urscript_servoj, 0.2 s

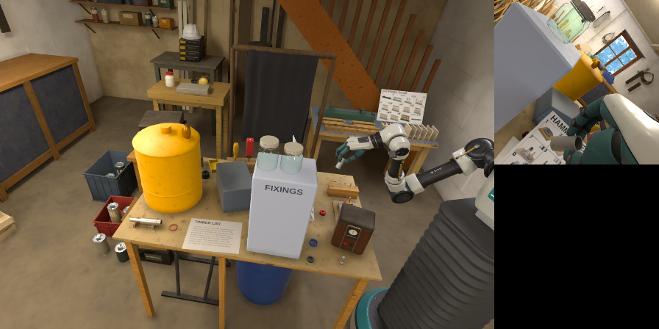R joints 37 15 123 -5 -105 4, 504 -349 396, 28 -26 -93, 92 -20 33, 15, tips 15 32 124, 23 60 125, 7 62 125, -10 43 55, -22 42 51. Torso joints 409. Base. Camera 1132 532 1038, -18 -80 -57, -98 19 5
servoj([0.6403, 0.2612, 2.1505, -0.0903, -1.8324, 0.0659])
rq_move(216)
set_thumb([0.015, 0.032, 0.124])
set_index([0.023, 0.060, 0.125])
set_middle([0.007, 0.062, 0.125])
set_ring([-0.010, 0.043, 0.055])
set_little([-0.022, 0.042, 0.051])
set_torso([0.409])
set_base([0.000, 0.000, 0.0000])

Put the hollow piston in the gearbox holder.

servoj([0.4542, 0.3376, 2.2384, -0.0099, -1.7782, 0.0808])
rq_move(255)
set_thumb([0.016, 0.045, 0.120])
set_index([0.022, 0.055, 0.123])
set_middle([0.006, 0.055, 0.122])
set_ring([-0.011, 0.043, 0.056])
set_little([-0.021, 0.042, 0.051])
